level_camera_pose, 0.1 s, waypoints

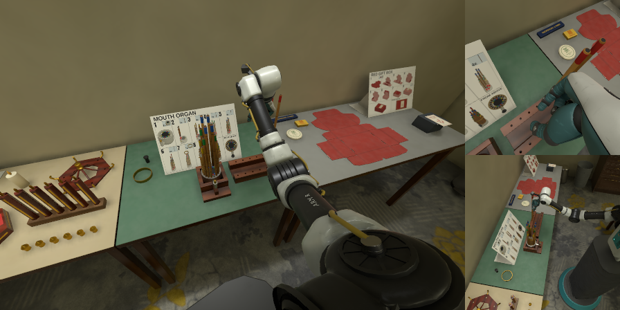R 82 442 675, -42 91 4, 63 26 73, 9, tips 15 30 125, 15 64 126, 6 43 74, -10 40 66, -22 39 59. Base. Head -32 44. Camera 762, 0 70 72, 100 0 0
R521611419458591504563526573009t500500500i500500500m500500500r500500500l500500500 B500500500 E500500

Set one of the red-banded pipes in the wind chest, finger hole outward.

R546595423453582533568510573008t500501500l500500498 B499501500 E500497
